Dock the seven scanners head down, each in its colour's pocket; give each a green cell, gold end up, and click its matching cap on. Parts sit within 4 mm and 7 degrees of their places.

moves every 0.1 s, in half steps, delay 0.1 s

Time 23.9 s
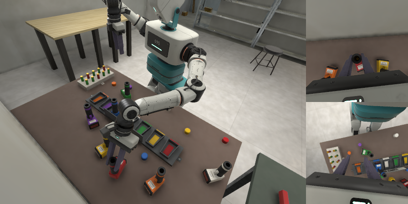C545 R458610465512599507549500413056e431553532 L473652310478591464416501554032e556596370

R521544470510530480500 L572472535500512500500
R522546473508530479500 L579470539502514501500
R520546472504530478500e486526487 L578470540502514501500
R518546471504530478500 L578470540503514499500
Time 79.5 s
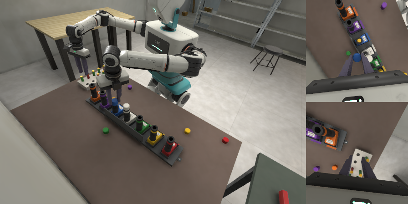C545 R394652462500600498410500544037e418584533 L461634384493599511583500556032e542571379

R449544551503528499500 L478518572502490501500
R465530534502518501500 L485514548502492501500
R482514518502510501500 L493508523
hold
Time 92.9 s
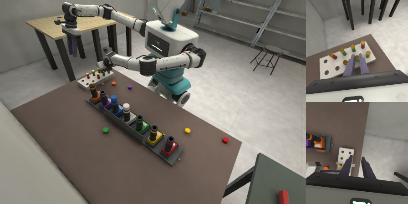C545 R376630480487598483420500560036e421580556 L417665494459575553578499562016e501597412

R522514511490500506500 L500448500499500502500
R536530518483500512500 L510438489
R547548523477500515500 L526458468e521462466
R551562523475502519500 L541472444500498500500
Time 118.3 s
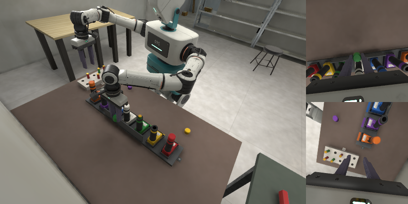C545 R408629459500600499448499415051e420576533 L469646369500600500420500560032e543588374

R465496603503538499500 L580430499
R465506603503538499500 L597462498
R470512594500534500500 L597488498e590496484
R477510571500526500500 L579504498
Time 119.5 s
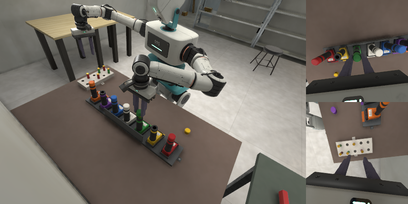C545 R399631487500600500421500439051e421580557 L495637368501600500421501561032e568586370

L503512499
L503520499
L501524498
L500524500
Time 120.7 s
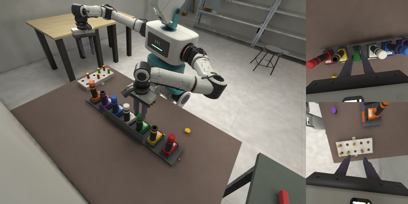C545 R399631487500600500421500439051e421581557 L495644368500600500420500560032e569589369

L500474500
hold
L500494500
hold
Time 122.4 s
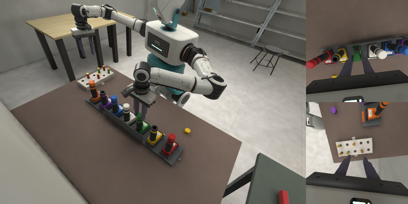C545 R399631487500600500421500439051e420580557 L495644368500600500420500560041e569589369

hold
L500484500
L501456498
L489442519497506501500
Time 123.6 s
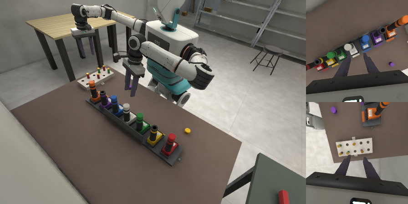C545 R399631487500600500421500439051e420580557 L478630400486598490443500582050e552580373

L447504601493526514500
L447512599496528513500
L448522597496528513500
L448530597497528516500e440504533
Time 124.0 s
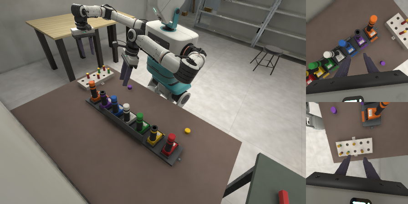C545 R399631487500600500421500439051e420580557 L464632425472595489464500593050e534579381

L448532597497528516500e440506537
L449532595498528517500e441514540
L448534597499528515500e442518541
L448534597499528515500
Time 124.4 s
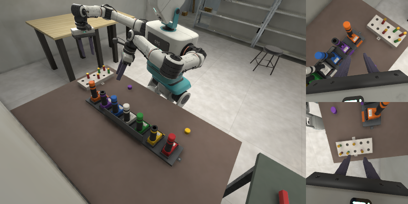C545 R399631487500600500421500439051e420580557 L453639446459591494485500599050e520581390

L448532597500526518500
L448532597501526516500
L448532597501528516500
L450534598503528517500
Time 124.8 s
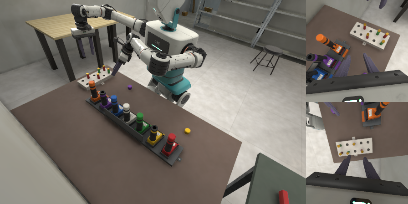C545 R399631487500600500421500439051e420580557 L443646465450587501502500600050e511585398

L450534598505528518500
L448532597503528517500
L449532600504526515500e468530558
L455530587505524513500
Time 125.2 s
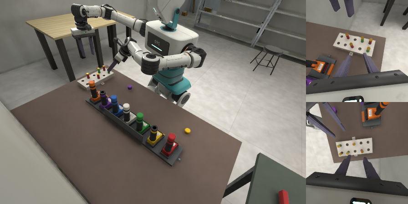C545 R399631487500600500421500439051e420580557 L432653487442580514524500597050e502592410

L466522566505520512500
L479512539505512509500
L489504514
hold
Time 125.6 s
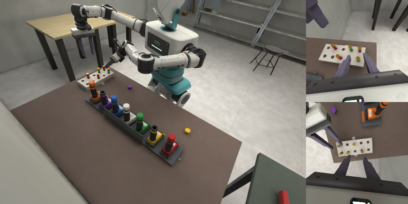C545 R399631487500600500421500439051e421581557 L425658503438575525537500593050e498598419

hold
hold
hold
L499520497498500499486
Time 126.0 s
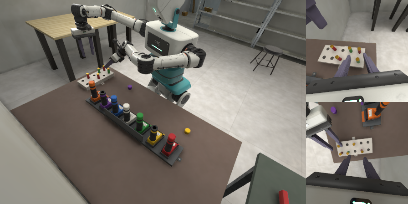C545 R399631487500600500421500439051e421581557 L424658503438574525537499593050e498598419

L499538497
L498536499
L500524500
L500512500
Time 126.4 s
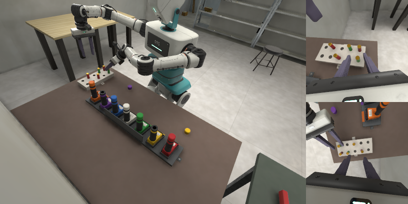C545 R399631487500600500421500439051e421581557 L424664503438575525537500593047e498601419

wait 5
R500500500500500500485 L500500500500500500464
hold
hold
hold
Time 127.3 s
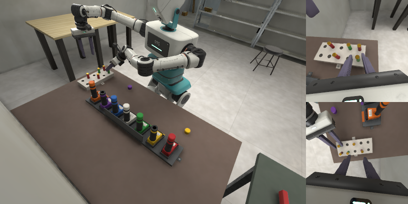C545 R399631487500600500421500439051e421581557 L424666503438575525537500593036e498602419

hold
hold
R506514510500508500500 L500482500
R516540528500524500500 L500448500
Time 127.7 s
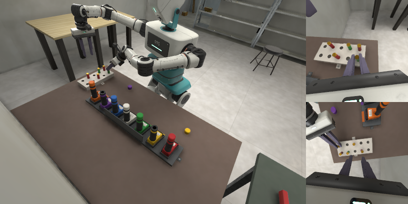C545 R399631487500600500421500439036e421581557 L424666503438575525537500593016e498602419

R520562541500534500500 L507436490e503456488
R519574538500538500500e511526550 L518456471
R520580532500538500500e511522541 L531468446
R518582531500538500500 L544466423
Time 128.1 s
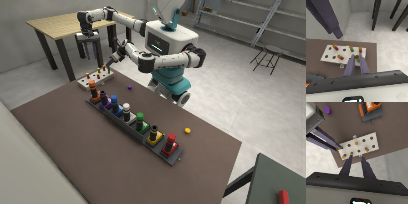C545 R403643494500600500409500458036e422585566 L426655500438575525537500593016e499595416

R516572530500534500500 L551462414
R515558525501528498500 L554460413
R510538516500518500500 L554460411
R504516506 L553460410e576474426
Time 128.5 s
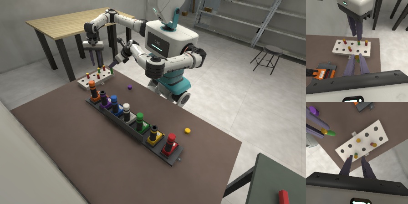C545 R406658500500600500402500483036e425591573 L437647482438574525537500593016e511591398

L553460410e585472430
L553460410e593472436
L553462410
L554460413
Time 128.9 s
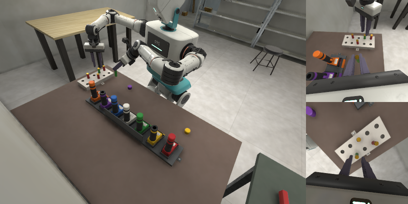C545 R407661501500600500401500486036e425591574 L450637460438574525537500593016e535584379

L554460413
L553460410
L553460410
L553460410
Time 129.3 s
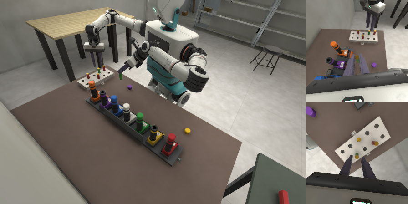C545 R407660501500600500401500486036e425591574 L462628441438574525537500593016e560584371

L553460410e607502494
L553460410
L553464410
L554472406
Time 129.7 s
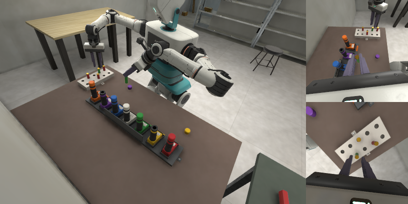C545 R407660501500600500401500485036e425591574 L472620424438574525537500593016e578585370

L555482405
L555490405
L555496405
L555500405
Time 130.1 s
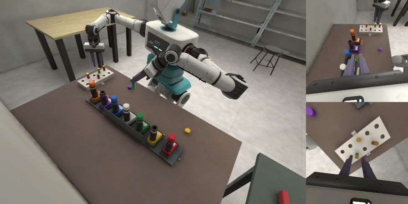C545 R407660501500600500401500485036e425591574 L484616404438574525538500593016e596590373

L558500404
L557500405
L555506405
L554514406
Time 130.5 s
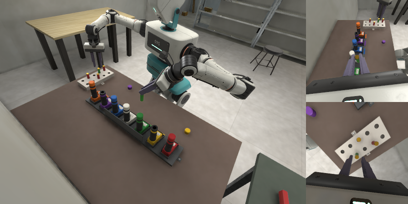C545 R407660501500600500401500485036e425591574 L498616380438574525538500593016e609594379

L553526410
L551542414
L545546426
L533538447
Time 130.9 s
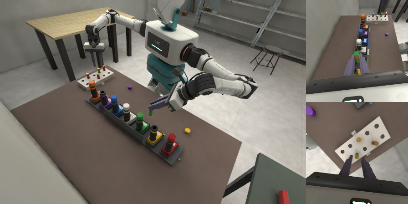C545 R407660501500600500401500485036e425591574 L510623360438574525538500593016e613596381

L518522471
L508510488
hold
hold
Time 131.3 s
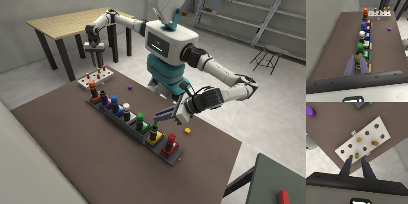C545 R407660501500600500401500485036e425591574 L514627355438574525537500593016e614596382

hold
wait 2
L497498501
hold
hold
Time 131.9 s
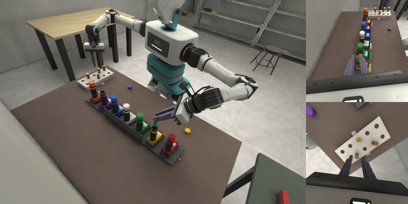C545 R407660501500600500401500485036e425591574 L513627355438575525537500593016e613596382

hold
R502518501501502498500 L501510498
R502536501 L502522496497500501500
R500536500 L501526498
R500522500 L500522500
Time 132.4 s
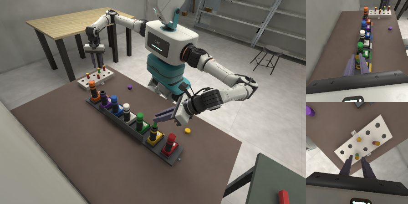C545 R407665501501600501401501486036e425593574 L514630355438575524537501593016e614596382

R499512502 L500512500
R500504500
hold
hold
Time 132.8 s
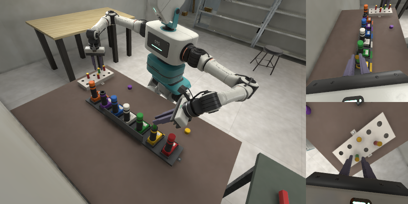C545 R407668501500600501401500486036e425593574 L514632355438575524537501593016e615596382

L500530500
L500558500
R500500500 L501554498
L501534498
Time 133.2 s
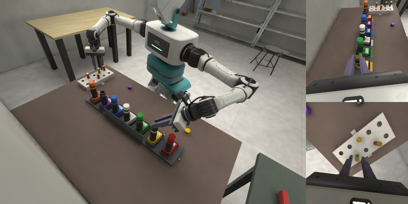C545 R407667501500600501401500486036e425593574 L513640355438575524537501593016e615597383

L500516500
hold
hold
R500500500500500500464 L500502500500500500534
hold
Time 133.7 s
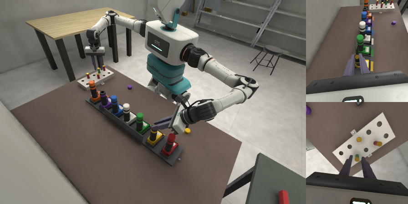C545 R407667501500600500401500486036e425593574 L513643354438574524537501593016e616597383

hold
hold
hold
hold
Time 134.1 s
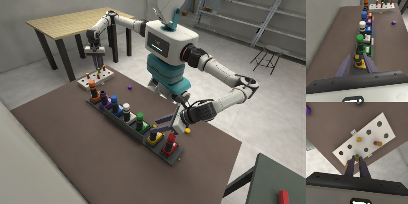C545 R407667501500600501401500486017e425593574 L514643354438574524537501593050e616597383

R500482500 L500486500
R500448500 L500462500503500499500
R503432490 L511456505500502496500
R508444475 L527474513498506490500
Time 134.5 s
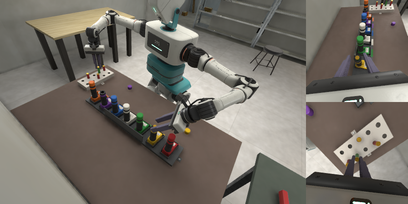C545 R407660501500600500401500486017e425591574 L514638355438575525538500593050e615596383

R516448454 L546496520494512484500
R522438437 L562512528490516480500
R526428428 L572528531487518476500
R525424425e486458429 L574546531487520476500
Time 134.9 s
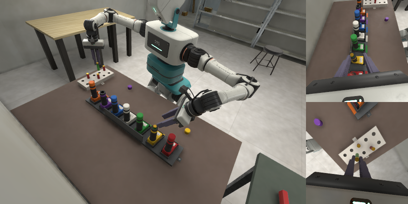C545 R411647490500600501401500486017e421586562 L525638360451583525546501589050e619596386

R526428424e491454427 L570554530487520476500
R526430424 L568558529487520476500
R529440418 L569558527485520477500
R530458410 L569556527485520477500
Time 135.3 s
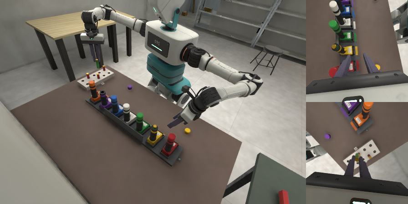C545 R416633476500600501401500486017e420578549 L538648365468592522557500582050e624595390

R534476403 L569556527484520479500e530498530
R536490399 L569556527481520480500e528496534
R536498398 L568554524481520480500e530494535
R534500399 L568554524481520480500
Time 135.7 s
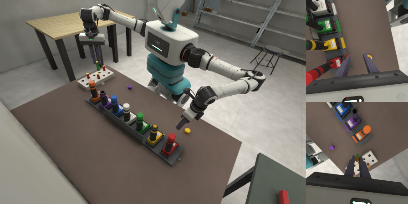C545 R423627455501600501401501486017e421573528 L554661371486598513569501572050e630594397

R534502399 L558548522484516483500
R535504397 L543536517488512488500
R535506397 L526520510492508494500
R534510399
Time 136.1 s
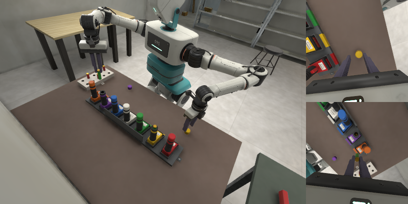C545 R432627429501600501401501486017e432573500 L567672376500600500578500562050e636591405

R529514412
R521514434
R510508461
R503502484 L500500500
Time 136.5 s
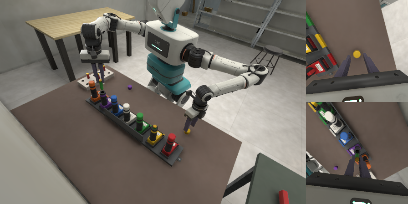C545 R438630413501600501401501486017e444575485 L568672377500600500579500562050e636591405

hold
hold
hold
R500500500
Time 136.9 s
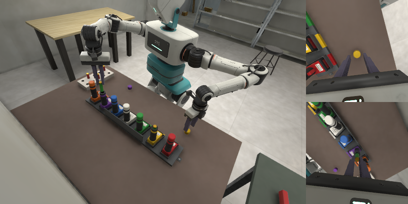C545 R438630411500600500401500486017e444575485 L568672377500600500579500562050e636591405

hold
L501502498
hold
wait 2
R500508500 L499522502
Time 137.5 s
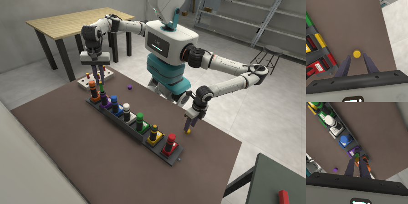C545 R438630411500600500401500486017e444575485 L568672376500600500579500562050e636591405

R502516501 L499544502501500498500
R502520501 L499544502
R500520500501500498500 L499530502
R500512500 L502516501
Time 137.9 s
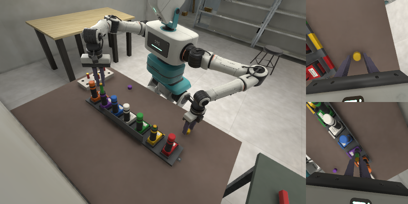C545 R438633412500600501401501486017e443576485 L568680377501600500579499562050e634591402

R500504500 L500504500
hold
R500500500
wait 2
R500530500
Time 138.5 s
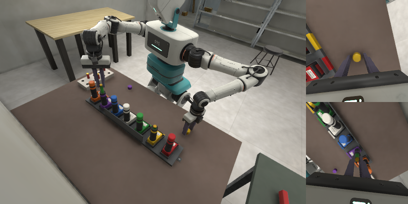C545 R438634412501600501401501486017e443577485 L567681377501600500579499562050e634591402

R500556500
R499554502
R500534500
R500516500
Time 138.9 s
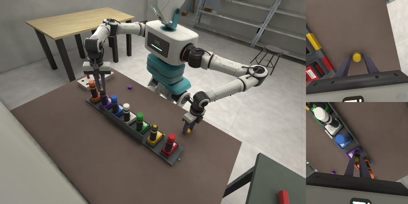C545 R438645412501600501401501486017e440582486 L567681377501600500579499562050e634591402

R500504500
hold
hold
R500502500500500500534 L500500500500502500460
L500500500500502500460
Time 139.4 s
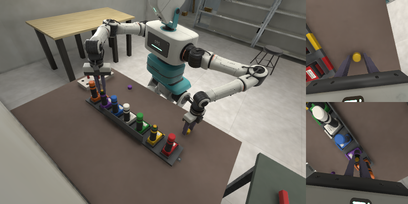C545 R438645412501600501401501486017e440582486 L568681377501600500579499562050e634591402

L500500500500500500460
hold
hold
L500500500500500500467
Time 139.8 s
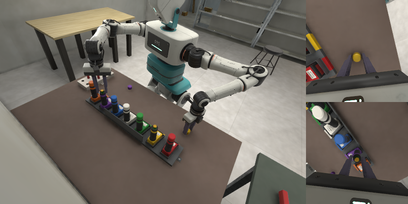C545 R438645412501600501401501486050e440582486 L568681377501600500579499561033e634591402

hold
hold
R500486500 L500490500
R500462500499500502500 L500468500e508506511
R510456516 L489456495
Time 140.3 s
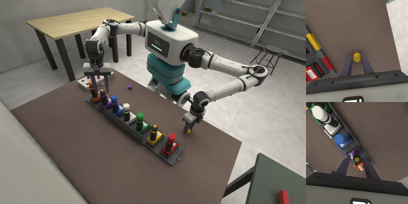C545 R438643412501600501401501486051e441581486 L568679377501600500579499561032e635591403

R527470549e466472548 L472456489
R539500575e449480569 L451454481
R546528584e449494573 L434442475
R547546585 L426434469
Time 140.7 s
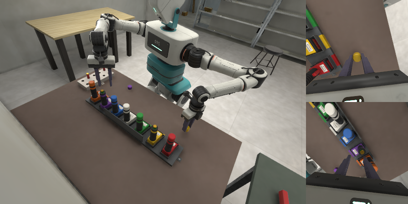C545 R445639423500600500401500486051e431577499 L560669373501600500579499561032e629594395

R547556585 L423430467
R547562585 L423430467499500502500
R547564583 L422432469
R547562583 L422432469
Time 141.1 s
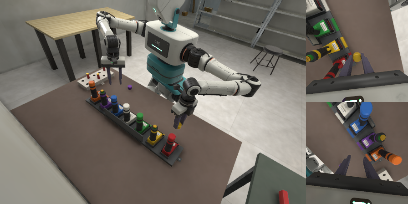C545 R454650439499600500401499486051e425579509 L545655367500600500579500561032e617596384

R547560583 L423432467
R547562583 L421438466
R547562583 L415450465e405484467
R541552571 L420470468
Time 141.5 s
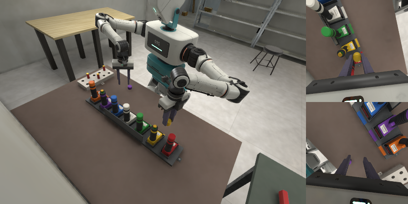C545 R464663457500600500401500486051e421584518 L528640360500600501579500561032e598596374

R530538552 L437492474
R517524533 L463506484
R507510512 L486506493
hold
